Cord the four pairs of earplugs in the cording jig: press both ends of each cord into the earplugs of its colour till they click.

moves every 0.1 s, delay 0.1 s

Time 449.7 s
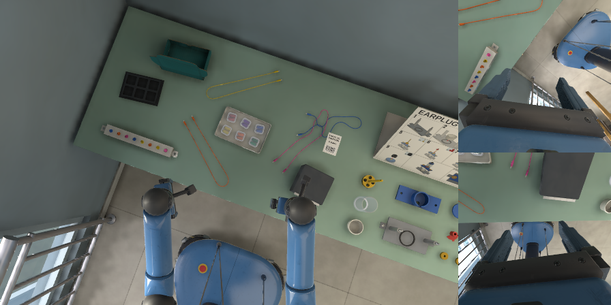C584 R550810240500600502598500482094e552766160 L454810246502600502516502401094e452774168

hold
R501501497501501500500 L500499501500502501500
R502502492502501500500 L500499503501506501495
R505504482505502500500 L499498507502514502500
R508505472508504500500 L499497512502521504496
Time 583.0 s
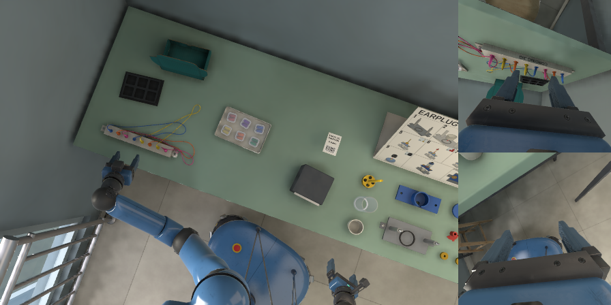C584 R611868177522587544581510441094e563819080 L411836284511575565401500517060e465827208

done
